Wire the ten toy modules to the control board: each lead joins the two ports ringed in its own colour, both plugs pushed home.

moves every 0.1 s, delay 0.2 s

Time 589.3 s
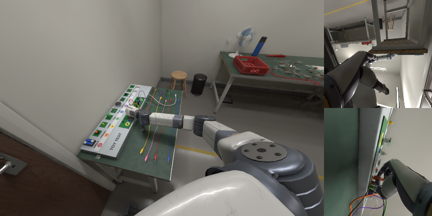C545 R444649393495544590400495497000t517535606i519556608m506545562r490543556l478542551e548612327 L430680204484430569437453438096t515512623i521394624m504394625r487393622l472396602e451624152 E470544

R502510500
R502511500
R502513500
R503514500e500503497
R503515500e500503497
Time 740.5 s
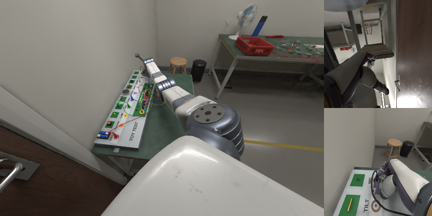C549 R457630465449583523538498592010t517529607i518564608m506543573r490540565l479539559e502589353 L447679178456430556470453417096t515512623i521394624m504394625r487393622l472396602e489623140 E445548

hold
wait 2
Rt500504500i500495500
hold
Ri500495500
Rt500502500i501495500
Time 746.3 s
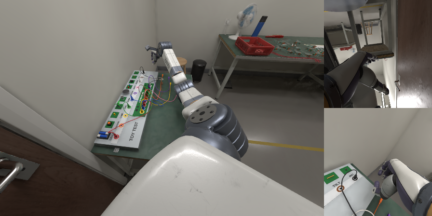C549 R483604459477595522466470589010t517529606i518565608m506543574r490540566l479539560e530592355 L447679178456430556470453417096t515512623i521394624m504394625r487393622l472396602e488623140 E445548

R534507494515464475500
R534513494515463475500
R534520494515463475500
R533528494515464476500
R530537494513468479500
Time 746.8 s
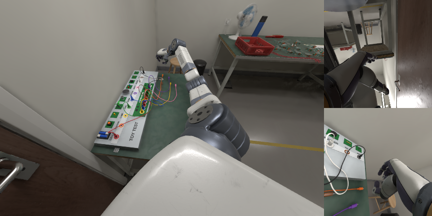C549 R500608457498592539412480543010t517529606i518565608m506543574r490540566l479539560e543588355 L447679178456430556470453417096t515512623i521394624m504394625r487393622l472396602e488623140 E445548

R526543495511473482500
R519541496507483488500
R511533498
R505521499
R501511500
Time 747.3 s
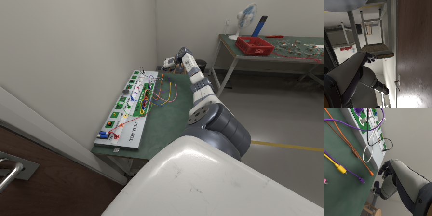C549 R512625455503585553400500506010t517529606i518565608m506543574r490540566l479539560e547591352 L447679178456430556470453417096t515512623i521394624m504394625r487393622l472396602e488623140 E445548

R500504500500500500500
hold
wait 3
R500504501504500500500
R500509501509500501500
R500515501518500503500
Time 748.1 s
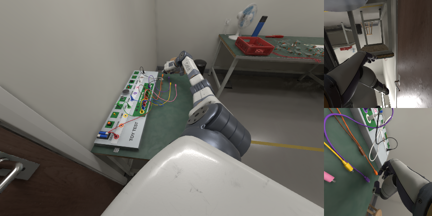C549 R512628455503585553400500506010t517529606i518565608m506543574r490540566l479539560e547592352 L447679178456430556470453417096t515512623i521394624m504394625r487393622l472396602e488623140 E445548

R501518502524501505500
R503524502523501505500
R503526502516501503500
R501520501508500501500
R500512500
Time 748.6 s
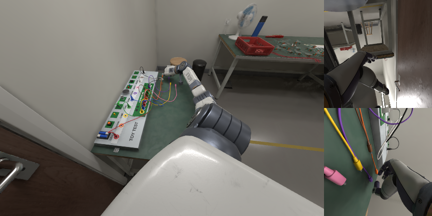C549 R512636457499565576400493506010t517529606i518565608m506543574r490540566l479539560e551607341 L447679178456430556470453417096t515512623i521394624m504394625r487393622l472396602e488623140 E445548

R500504500501500500500
hold
hold
Rt501504501i500495500
hold
Rt501504500i500495500
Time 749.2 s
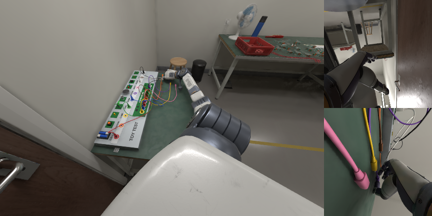C549 R512639457499561579400492505010t516529606i518565608m506543574r490540566l479539560e550609340 L447679178456430556470453417096t515512623i521394624m504394625r487393622l472396602e488623140 E445548

Ri501495500
Rt501502500i501495500
Rt501502500i500495500
Rt501498500
Rt501502498i500497497r500500499l500500499
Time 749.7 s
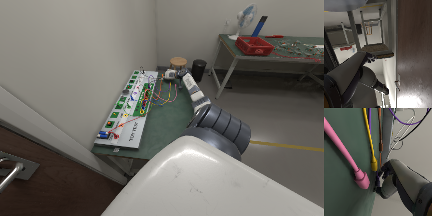C549 R512639457499561579400492505002t517534607i519558609m506543574r490540566l479539560e550609341 L447679178456430556470453417096t515512623i521394624m504394625r487393622l472396602e488623140 E445548

Rt501506497i501494496m500500497r500500497l500500497
Rt502510496i502492495l501500497
Rt502508496m500500497r500500497
Rt502509496i502490495m500500497r500500497l501501498
Rm500500497l500500498
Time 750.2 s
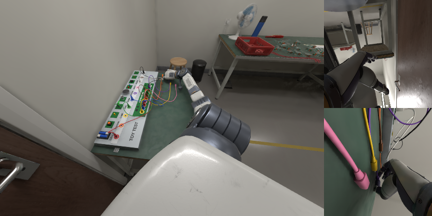C549 R512639457499561579400492505000t517534606i519556608m506543571r490540563l479539557e550609341 L447679178456430556470453417096t515512623i521394624m504394625r487393622l472396602e488623140 E445548

Rm500500497r500500497l500500498
Rm500500497l500500498
Rm500500497r500501497l500501498
R501501500 L500499500
R501496500m500501497l500501498e502494499 L500494500e500494500
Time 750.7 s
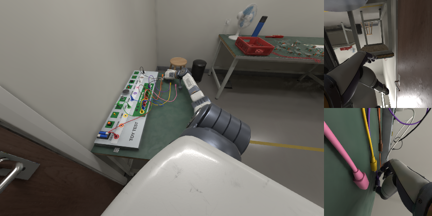C549 R512639457499561579400492505000t517534606i519556608m507543566r490540559l479540554e550609341 L447679178456430556470453417096t515512623i521394624m504394625r487393622l472396602e488623140 E445548

R500488500r499501499e502486499 L500487500e499486500
R500479500t501508496i501492495e501479500 L500479500e500479500
R500472500t500505498i500494497m500501499r500501499l500501499e502476500 L500474500e503474498
R500471500t500504498i500495497r500501499e502476500 L500472500e505473497
R500473500r500502499e502477500 L500474500e503475498
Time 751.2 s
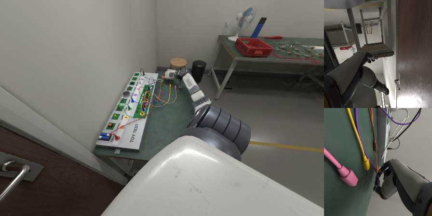C549 R512639457499561579400492505001t517534606i519556608m507544563r490541557l478541552e550609340 L447678178456430556470453417096t515512623i521394624m504394625r487393622l472396602e489624140 E445548

R500479500t501504498m500500501e500478499 L500478500e500478500
R500479500e500478500 L500479500e499479501
R500478500e500478500 L500478500e499478501
R500477500e500478500 L500477500e500477500
R500478500e500478500 L500478500e500478500
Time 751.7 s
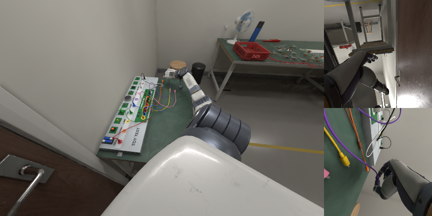C549 R513638457499561579400492505001t517534606i519556609m507545563r490543556l478542551e551608340 L447677178456430556470453417096t515512623i521394624m504394625r487393622l472396602e490622139 E445548

R500480500e499479500 L500479500e499479501
R500478500e500478500 L500478500e499478500
R500478500e500478500 L500478500e499478500
R500478500e500478500 L500478500e499478500
R500482500e498479499 L500482500e496481503
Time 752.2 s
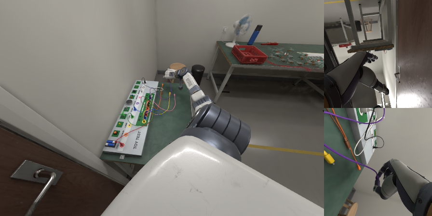C549 R513638457499561579400492505001t517534606i519556609m507545563r490543556l478542551e551608340 L447677178456430556470453417096t515512623i521394624m504394625r487393622l472396602e490622139 E445548

R500488500e498483499 L500488500e494487504
hold
hold
hold
hold
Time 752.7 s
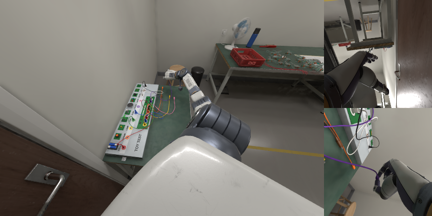C549 R513640457499562579400492505001t517534606i519556609m507545563r490543556l478542551e550609340 L447679178456430556470453417096t515512623i521394624m504394625r487393622l472396602e488623140 E445548

R500499500
L500500500
R498498499
R496497497
R487496489495503503500
R476497478488506506500
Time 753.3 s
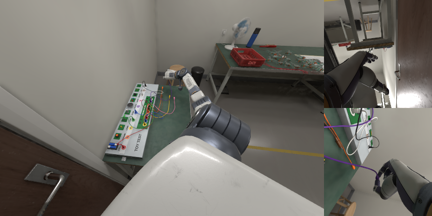C549 R512639457499561579400492505001t517534606i519556609m507545563r490543556l478542551e550608340 L447679178456430556470453417096t515512623i521394624m504394625r487393622l472396602e488623140 E445548

R463498467479510510500
R454500459472513514500t500504498r500500501
R450501456467515516500t500505497i502494496
R449504454466516516500t500506497i502493496r499500500
R450505455467515516500t500507496i501492495m500500499r500500499
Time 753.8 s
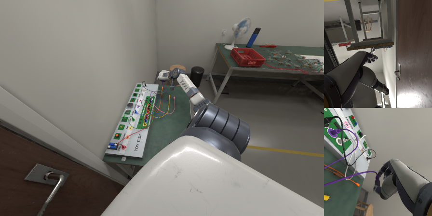C549 R494640440497585553406480527001t517534606i519556608m507545563r490543557l478542551e551612337 L447679178456430556470453417096t515512623i521394624m504394625r487393622l472396602e488623140 E445548

R450507455467515516500t500508496i500491495
R451508456467515516500t501509496i501490494e471518492
R451510456467515516500t501508496i502491494
R451514456467515516500t501505498i502493496
R452516457469515515500t500504498i501495497
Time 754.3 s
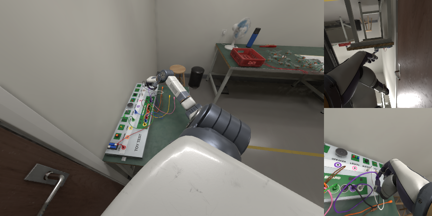C549 R469644417480598505422481560001t517534606i518556609m507545563r490543556l478542551e540619334 L447679178456430556470453417096t515512623i521394624m504394625r487393622l472396602e488623140 E445548

R458522461473513513500
R463526466477510511500m500500501
R475527477485506507500
R485526487
R494519494
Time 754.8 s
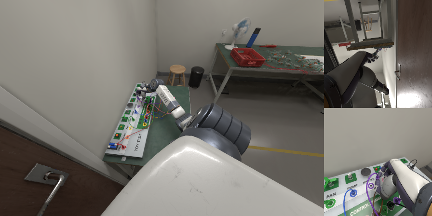C549 R449654398458586471438496579001t516534606i518556609m507545563r490543556l478542551e528628325 L447679178456430556470453417096t515512623i521394624m504394625r487393622l472396602e489623140 E445548

R499512498
hold
hold
Rt502504498i501494497r500500501
R500500500
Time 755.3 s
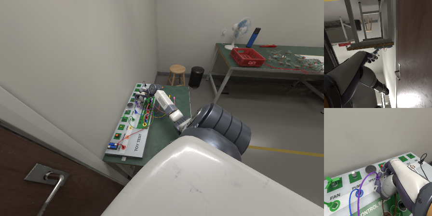C549 R448659397458586470439497579001t516534606i518556609m507545563r490543556l478542551e527629324 L447679178456430556470453417096t515512623i521394624m504394625r487393622l472396602e488623140 E445548

hold
hold
R500503500500501500500t500506498i501493497l501499501
R501506500t501508496i502491495
R501508499t501509496r500500499
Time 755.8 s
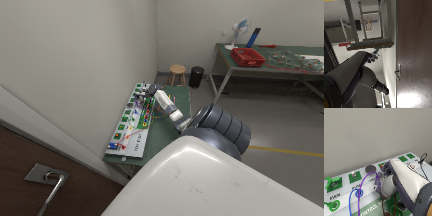C549 R448659397457586471439497579001t517534606i518556609m507545563r490543557l478542551e527629323 L447679178456430556470453417096t515512623i521394624m504394625r487393622l472396602e488623140 E445548

R501507500499500499500i502490494l500501499
R500507500m500500499
R500507500
R500506500
R501505500
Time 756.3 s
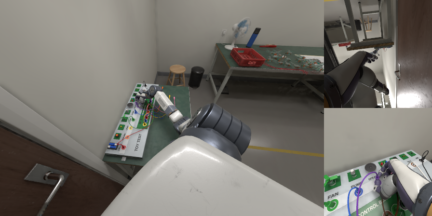C549 R448663397458586470439498579001t517534607i518556609m507545563r490543556l478542551e526629323 L447679178456430556470453417096t515512623i521394624m504394625r487393622l472396602e488623140 E445548

R502505501
R502506501t501511495i502489494
R501506500500500500500t502513494i503488493
Rt501514492i503486491
Rt501516491i503484490
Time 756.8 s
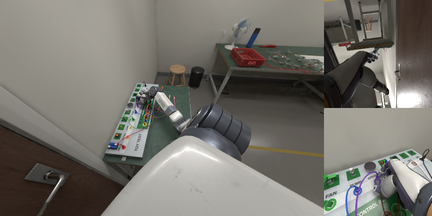C549 R448664397458586471439497579001t518534606i518556609m507545562r490543556l478542551e526629323 L447679178456430556470453417096t515512623i521394624m504394625r487393622l472396602e488623140 E445548

Rt502518490i504483489
Rt502520489i504481487
hold
hold
R500505499t502519489i504482487
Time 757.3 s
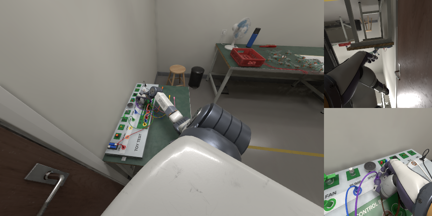C549 R448665397458586471439497579001t518534607i519556609m507545562r490543556l478542551e526629323 L447679178456430556470453417096t515512623i521394624m504394625r487393622l472396602e488623140 E445548

R500506499
R501508498t502518490i504483489
R501510498
R500511498
R500512498
Rt501517491i504484489
